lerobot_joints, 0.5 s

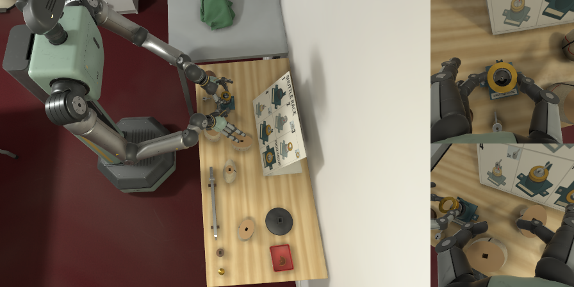R joints 19 13 -7 95 -55 -56 130, 660 -132 148, 60 32 -73, 48 -88 1, 46, tips 0 -33 128, 23 103 129, 0 31 131, -23 102 129. L joints 23 16 -42 91 -14 -63 137, 643 41 84, 62 -13 -77, -21 -98 -1, 46, tips 0 33 144, 23 -78 145, 0 -31 146, -23 -78 145. Torso joints 798. Base. Camera 615 -769 1548, -2 35 -94, 100 -4 -4
{"right_j1.pos": 18.7, "right_j2.pos": 12.6, "right_j3.pos": -7.0, "right_j4.pos": 95.2, "right_j5.pos": -54.9, "right_j6.pos": -55.6, "right_j7.pos": 130.1, "right_grip.pos": 37, "right_thumb_x.pos": 0.0, "right_thumb_y.pos": -32.7, "right_thumb_z.pos": 128.4, "right_index_x.pos": 23.0, "right_index_y.pos": 102.5, "right_index_z.pos": 128.9, "right_middle_x.pos": 0.0, "right_middle_y.pos": 31.3, "right_middle_z.pos": 130.8, "right_ring_x.pos": -23.0, "right_ring_y.pos": 102.3, "right_ring_z.pos": 129.3, "left_j1.pos": 23.5, "left_j2.pos": 15.8, "left_j3.pos": -42.3, "left_j4.pos": 91.1, "left_j5.pos": -13.8, "left_j6.pos": -63.1, "left_j7.pos": 137.5, "left_grip.pos": 36, "left_thumb_x.pos": 0.0, "left_thumb_y.pos": 32.7, "left_thumb_z.pos": 144.3, "left_index_x.pos": 23.0, "left_index_y.pos": -78.2, "left_index_z.pos": 144.7, "left_middle_x.pos": 0.0, "left_middle_y.pos": -30.8, "left_middle_z.pos": 145.7, "left_ring_x.pos": -23.0, "left_ring_y.pos": -78.1, "left_ring_z.pos": 144.7, "t1.pos": 797.6, "forward.pos": 0.0, "left.pos": 0.0, "turn_left.pos": 0.0}

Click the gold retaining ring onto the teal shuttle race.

{"right_j1.pos": 18.7, "right_j2.pos": 12.6, "right_j3.pos": -7.0, "right_j4.pos": 95.2, "right_j5.pos": -54.9, "right_j6.pos": -55.5, "right_j7.pos": 130.1, "right_grip.pos": 26, "right_thumb_x.pos": 0.0, "right_thumb_y.pos": -25.8, "right_thumb_z.pos": 129.4, "right_index_x.pos": 23.0, "right_index_y.pos": 102.0, "right_index_z.pos": 129.6, "right_middle_x.pos": 0.0, "right_middle_y.pos": 25.2, "right_middle_z.pos": 130.3, "right_ring_x.pos": -23.0, "right_ring_y.pos": 102.2, "right_ring_z.pos": 129.4, "left_j1.pos": 23.7, "left_j2.pos": 15.8, "left_j3.pos": -43.8, "left_j4.pos": 88.9, "left_j5.pos": -11.7, "left_j6.pos": -61.1, "left_j7.pos": 136.9, "left_grip.pos": 25, "left_thumb_x.pos": 0.0, "left_thumb_y.pos": 0.6, "left_thumb_z.pos": 133.3, "left_index_x.pos": 23.0, "left_index_y.pos": -77.8, "left_index_z.pos": 144.9, "left_middle_x.pos": 0.0, "left_middle_y.pos": 17.2, "left_middle_z.pos": 121.7, "left_ring_x.pos": -23.0, "left_ring_y.pos": -77.8, "left_ring_z.pos": 144.9, "t1.pos": 797.6, "forward.pos": -0.1, "left.pos": 0.0, "turn_left.pos": 0.0}
